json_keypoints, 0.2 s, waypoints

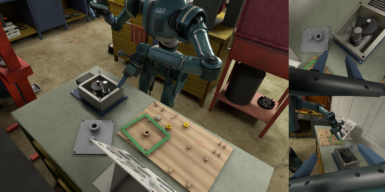R 307 -213 347, 26 93 -25, 90 -14 41, 110. L 457 153 176, 55 -18 -81, -72 -61 -34, 46. Base. Camera 869 782 800, -49 -54 -69, -76 65 3
{"right": {"points": [275.8, -324.6, 377.2, 248.0, -203.8, 320.2, 365.4, -221.7, 373.3]}, "left": {"points": [391.1, 175.1, 274.1, 433.4, 132.9, 164.9, 480.7, 173.1, 187.7]}, "base": [0.0, 0.0, 0.000]}

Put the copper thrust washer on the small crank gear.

{"right": {"points": [275.8, -324.5, 377.2, 248.1, -203.6, 320.1, 365.4, -221.6, 373.1]}, "left": {"points": [368.8, 223.1, 259.1, 420.4, 184.3, 152.6, 462.6, 228.8, 177.4]}}
